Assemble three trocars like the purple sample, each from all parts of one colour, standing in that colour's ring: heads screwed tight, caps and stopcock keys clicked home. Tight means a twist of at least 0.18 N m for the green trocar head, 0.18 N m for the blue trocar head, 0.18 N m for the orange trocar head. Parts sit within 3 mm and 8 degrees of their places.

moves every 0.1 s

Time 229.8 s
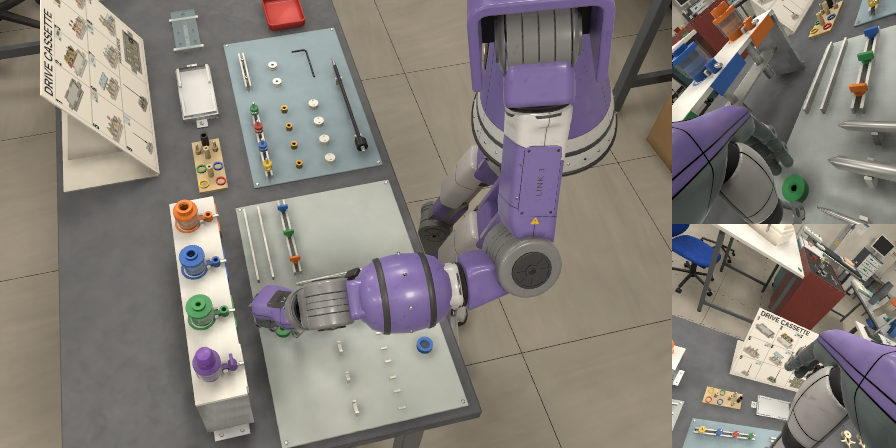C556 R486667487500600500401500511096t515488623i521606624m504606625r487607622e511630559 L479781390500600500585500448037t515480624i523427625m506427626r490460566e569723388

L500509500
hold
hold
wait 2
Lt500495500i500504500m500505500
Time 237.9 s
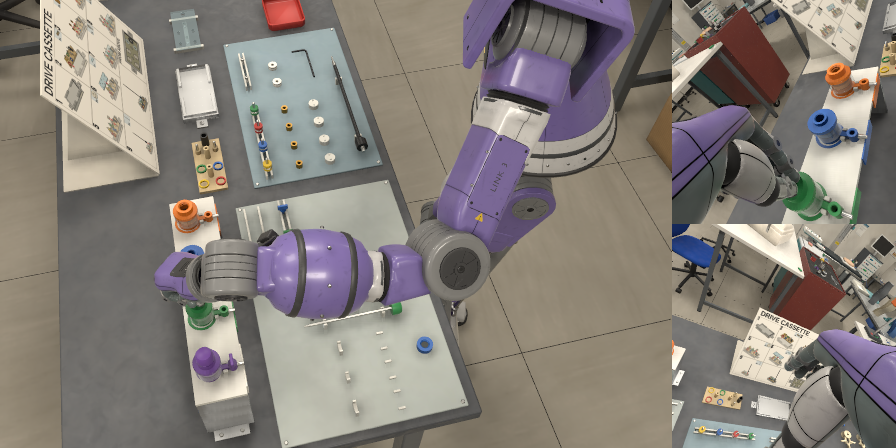C556 R486667487500600500401500511096t515488623i521606624m504606625r487607622e511629559 L449741381500600500586500449000t516457624i524448625m506450625r490460564e539707377

L500509500t500494497i499502499m499503498r500500497
L500509500t501489495i499504498m500505497r500500497
L500509500t501486495i498505498m500507497
Lr500500497
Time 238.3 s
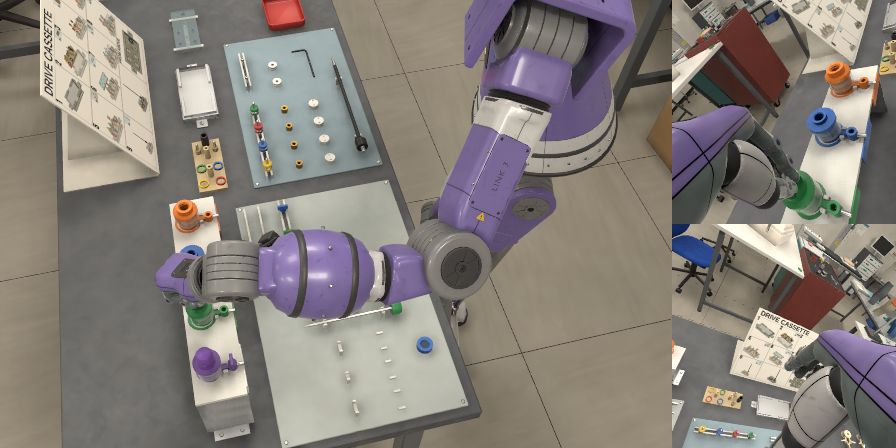C556 R486667487500600500401500511096t515488623i521606624m504606625r487607622e511629559 L449741380500600500586501449000t516456624i523448624m506450625r490460561e539707377

hold
Lr500499497
hold
Lr500499498
Lr500499499
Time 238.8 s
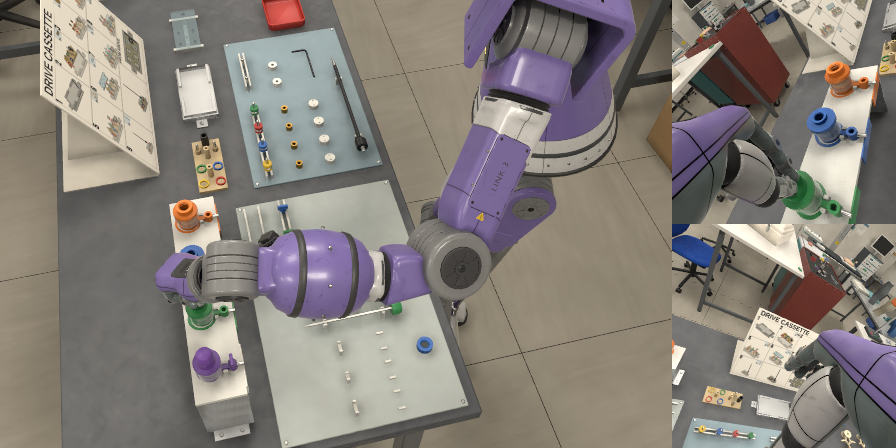C556 R486667487500600500401500511096t515488623i521606624m504606625r487607622e511629559 L449741380500600500586500449000t516456624i523448625m507451625r490458557e539707377

Lr500499499
L502501500t500490496i500503499m499503498r500499500
L507487499t500503499i501494500m500492500r500501504
L522478495t500518501i502482502m501485501r500503507
L545477490t500521501i502481501m500482501r500502507e539501485
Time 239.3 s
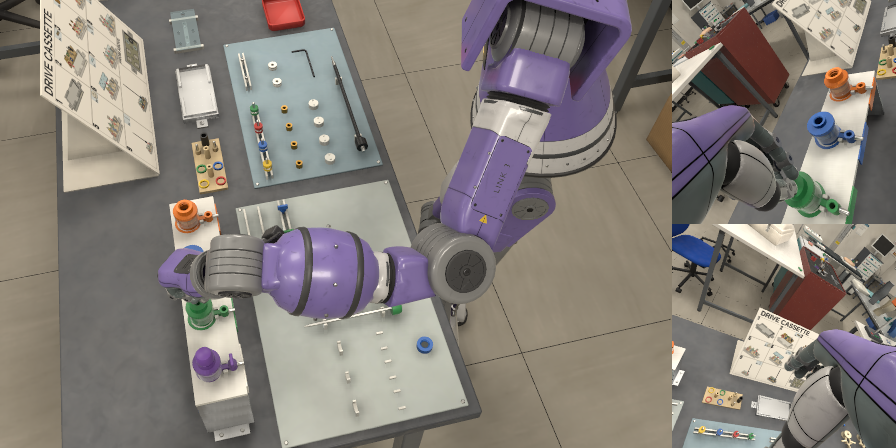C556 R486667487500600500401500511096t515488623i521606624m504606625r487607622e511629559 L452737380500600500586500449004t516460623i524441625m506443625r490459560e542706375

L562490489t499519501i500487500m500484500r500501506e555508489
L569502490i499495499e563512497
L568512494e563514507
L566520499
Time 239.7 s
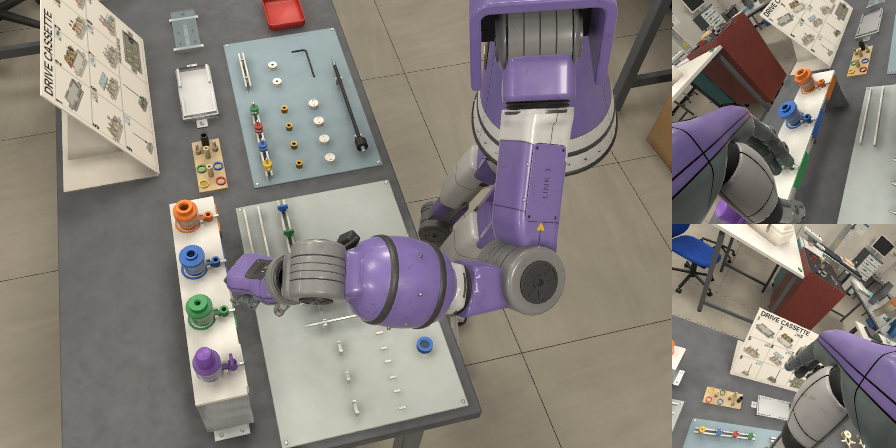C556 R486667487500600500401500511096t515488623i521606624m504606625r487607622e511629559 L475735376499600500586501449036t515478624i524428625m506428625r490460566e567710373

L567527503
L565529506
L563530507500501499500
L563532508
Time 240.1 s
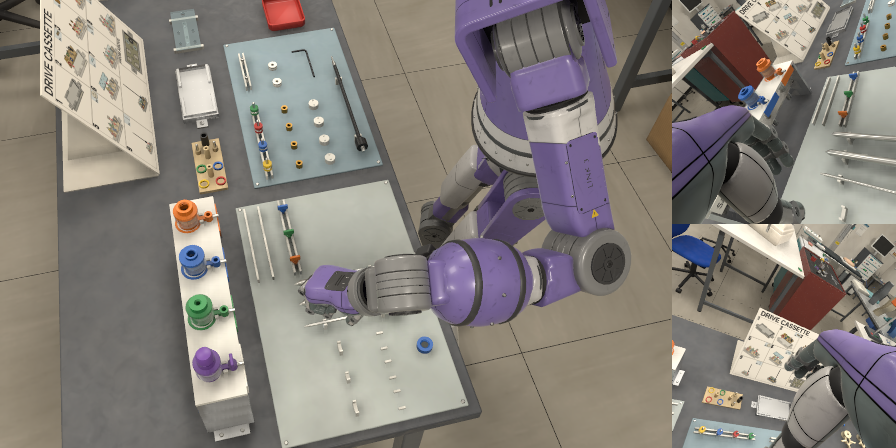C556 R486667487500600500401500511096t515488623i521606624m504606625r487607622e511630559 L505747378499600500586501449037t515479624i524427625m507427625r490460566e592715385

L563531508
L562531507e549495542
L560536507e543491540
L550543507e539479522
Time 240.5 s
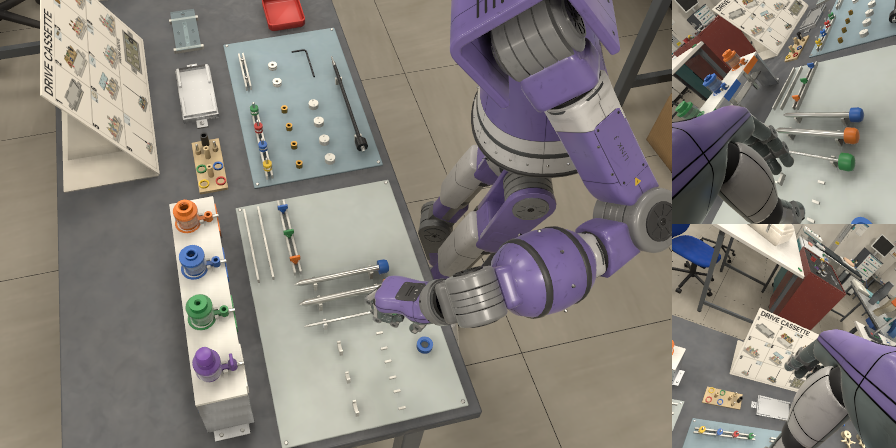C556 R486667487500600500401500511096t515488623i521606624m504606625r487607622e511629559 L530760382499600500586501448037t515479624i524427625m507427625r490460566e613713402

L536545505e527478506
L521542501e510492503
L507529500e498503502
L500513501e497504502
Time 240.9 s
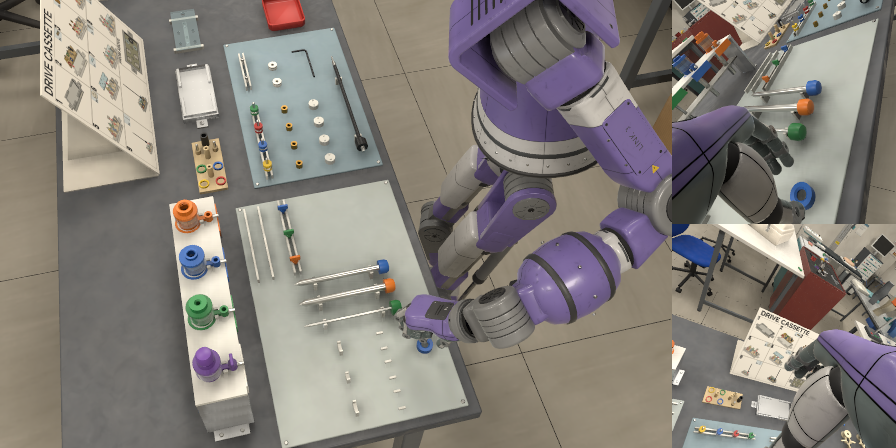C556 R486667487500600500401500511096t515488623i521606624m504606625r487607622e511629559 L540775383500600500586500448037t515479624i524427625m507427625r490460566e619708404

hold
L500500500
hold
hold
